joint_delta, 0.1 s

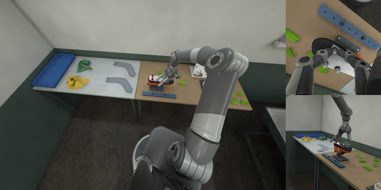R joints -3 53 28 83 -46 60 -114, 654 236 177, 1 0 -100, -75 66 -1, 11, tips 0 -15 176, 30 124 158, 0 20 177, -30 126 155. Torso joints 882. Camera 1 186 934, 44 23 -87, 45 -89 0

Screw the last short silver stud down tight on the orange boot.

R471489457500554487730489t500523488i500503496m500482492r500499501
